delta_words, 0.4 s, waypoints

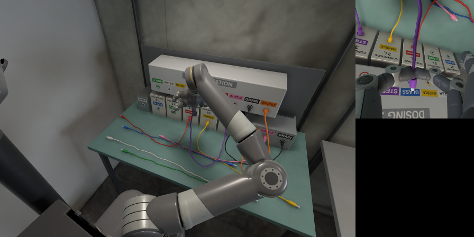R 61 550 744, -2 85 52, -100 -6 7, 0, tips 0 -13 159, 30 95 177, 0 8 160, -30 94 176. Base. Camera 1648, -1 65 76, 100 2 0

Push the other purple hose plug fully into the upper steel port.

R right 44 down 13 away 28 tipnear 9 cw 12 tipleft 1t500512492i500495502m500481488r500494503
